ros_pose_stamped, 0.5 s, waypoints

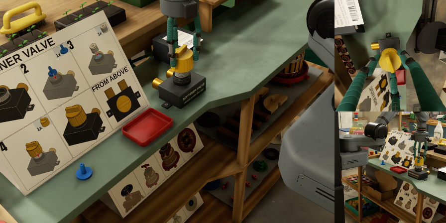R 584 -76 137, 0 0 -100, -81 -59 0, 63. Base. Camera -39 615 712, 55 -54 -64, -74 -67 -6
pose: {position: {x: 0.5844, y: -0.0759, z: 0.1365}, orientation: {x: 0.891, y: -0.454, z: 0.000, w: 0.001}}
gripper: {position: 0.0627}
base: {forward: 0.0000, left: 0.0000, turn_left: 0.000}

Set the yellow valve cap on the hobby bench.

pose: {position: {x: 0.5828, y: -0.1269, z: 0.1533}, orientation: {x: 0.859, y: -0.512, z: -0.004, w: -0.002}}
gripper: {position: 0.0531}
